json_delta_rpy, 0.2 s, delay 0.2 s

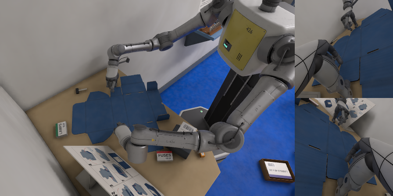R 739 -173 11, 10 25 -96, 35 89 27, 30, tips 15 19 122, 16 83 123, 7 47 80, -11 44 71. L 750 159 13, 10 -32 -94, -29 90 -34, 30, tips 15 -19 122, 16 -82 124, 7 -47 80, -11 -43 71. Base. Camera 777 581 814, -21 -60 -77, -96 28 4

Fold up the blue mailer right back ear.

{"right": {"position": {"x": 0.4, "y": 2.6, "z": 12.1}}, "left": {"position": {"x": 0.2, "y": -2.2, "z": 12.1}, "rotation": {"roll": -0.2, "pitch": 0.0, "yaw": 0.0}, "grip": 0.30}}
